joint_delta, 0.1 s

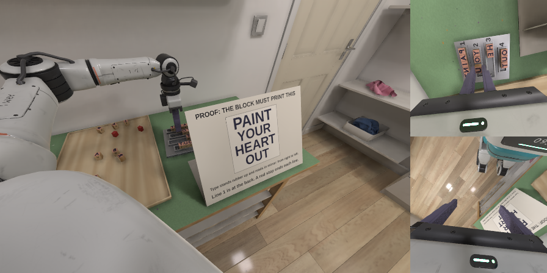R joints 155 31 -114 94 -36 101 -123, 343 -146 377, 0 0 -100, 0 100 0, 128. L joints 105 65 -108 88 -84 86 -17, 481 424 68, 1 0 -100, -62 -78 0, 19. Torso joints 289. Base. Head 34 43. Camera 139 46 464, 61 41 -68, 56 -83 0

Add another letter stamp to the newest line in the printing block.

L486499498501495484502481 B500500500 E499500
